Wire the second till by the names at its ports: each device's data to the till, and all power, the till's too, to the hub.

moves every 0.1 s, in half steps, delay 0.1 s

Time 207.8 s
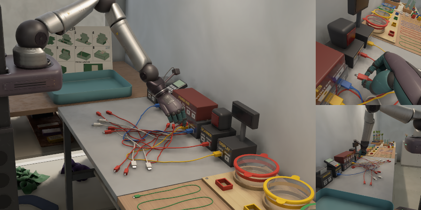C521 R529678674536591519546500411001t516535625i516559625m506545563r490543556l478542551e445567718

R495472530501514498500t501508498i501492498
R494478521500516500500
R496486511498512499500i501492497
R496492505m500500501
hold
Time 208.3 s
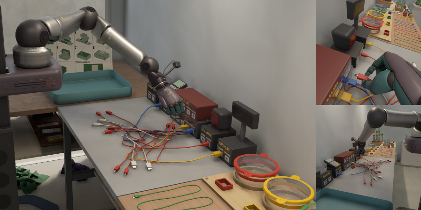C521 R528673679539591516537500407002t515535625i516559625m506545563r490543556l478542551e426589735

R499498497
hold
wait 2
R509500504502504501500
R519500507501506503500
R524500509
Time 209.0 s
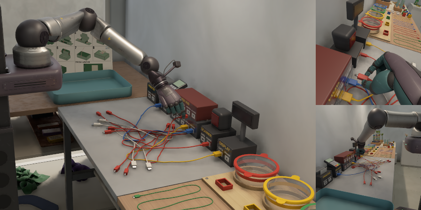C521 R529673680539591515536500407002t515535625i516559625m506545564r490543556l478542551e425591736

R521500508499504502500
R517498506
R515498506
hold
hold
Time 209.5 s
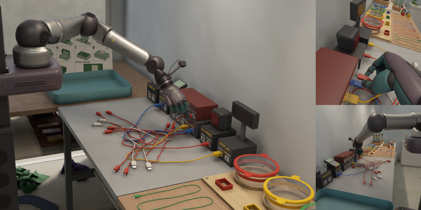C521 R533673682539591514534500406002t515535625i516559625m506545564r490543556l478542551e426596735

Rt503509497i501491497
Rt504511497i502489497
Rt504512496i502488496m500500499
Rt504514495i503486495
R504498501503504503500t504523491i504477490m501500500r500500501l500500501
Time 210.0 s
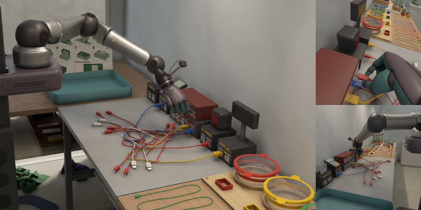C521 R533673682539591514534500406001t515536624i516559625m506545563r490543556l478542551e426596735

R509496505506512511500t506533484i507467482m500500501
R512496509508516512500t506534483i506466481
R511498511507518505500i506465480m500500499r500501499l500500499
R508500507507512494500i507466481
R507504505506500485500t508533483
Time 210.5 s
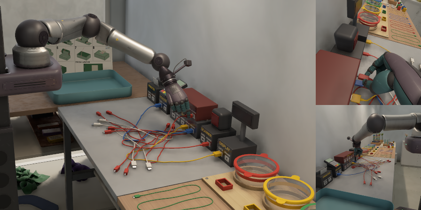C521 R534673683535593514525505403000t514537624i516559625m507545563r490543556l478542551e429597734

R509504504505490487500
R513500501501484498500
R514494503498488510500e516492491
R513492505495498518500e519504490
R510494508497506514500e514518492
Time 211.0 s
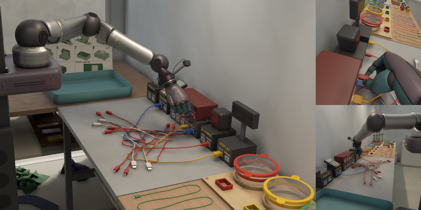C521 R535673683536592516530505405000t514538624i516559625m507545562r490543556l478542551e429595734

R507498509500512500500e498524499
R505500508504508489500
R506502507506500485500
R506500507504494491500t511532484
R509498505501494498500
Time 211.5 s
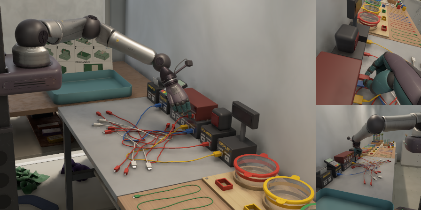C521 R535673683537592515525505403000t513538623i516559625m507545562r490543556l478542551e429598733

hold
hold
R510498508
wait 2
R505498504t512537479i509461476
R501500498t510532483i507466481
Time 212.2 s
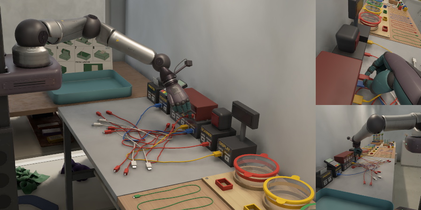C521 R535673683536592515526505404000t513538624i516559625m507545562r490543556l478542551e429598733

Rt503512496i502487496
Rt500499500i500501500
R500500500t500497500i500503500
Rt500495500i499505500
Rt502492500i500505499m500499505r500498503l501498504
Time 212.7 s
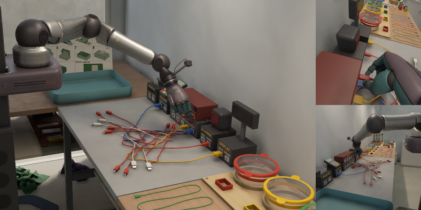C521 R536673683537592515527505404003t513536624i516562626m507545562r490543556l478542551e429597734

Rt502494500m500499504r500499503l500499503
R499498497i500501500m500499508r500498507l501498506
R497496497i500499500m500500504r500499503
R491484495494500500500l501500502
R480470490490500498500m499500502r500500502l500500502
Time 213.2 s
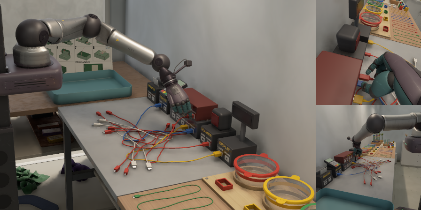C521 R535673683537592515527505404010t515529624i515565625m507543570r490541562l478539557e429597734

R463454484490500498500t500500501
R447440475m500500502l501499503
R433426468m500500502r500500502l501500502e456438520
R424416462m500500502r500500502
R423412462m500500502
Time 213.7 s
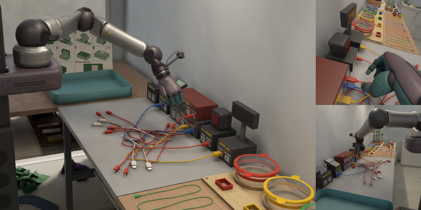C521 R526662679537592511527500404010t515529625i515565625m506543572r490541564l479539559e422591737

R424414464r500499501
R437430469500500500500r500499501
R454448476
R473470486
hold
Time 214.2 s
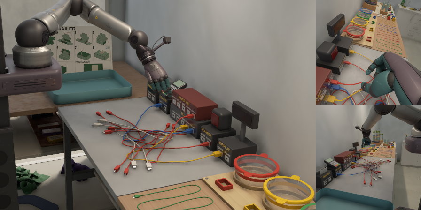C521 R513647673538592511527500404010t515529625i515565625m507543574r490540566l479539560e413575739

hold
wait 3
R498500495
R496506488497500501500
R495520474493498506500
R492538459489496513500e537498486
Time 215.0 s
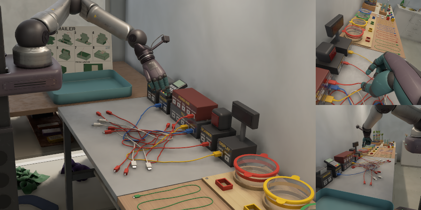C521 R512646672537592510527500404010t515529625i515565625m507543574r490540566l479539560e412573739

R488556442485494518500e553488480
R483570432482490523500e567480470
R476584429480484529500e580478460
R473596432481478531500e587476452
R469606441484472535500e596472439
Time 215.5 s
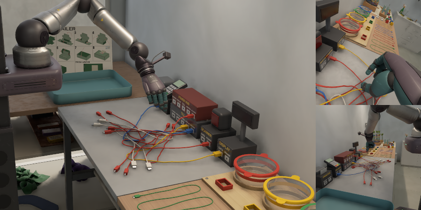C521 R508660659522598501535493407010t515529625i515565625m507543574r490540566l479539560e423571734

R469610458490464532500e602472425
R470610482497458531500e602468413
R476606508505450526500
R484598537514446520500
R495582564521444512500
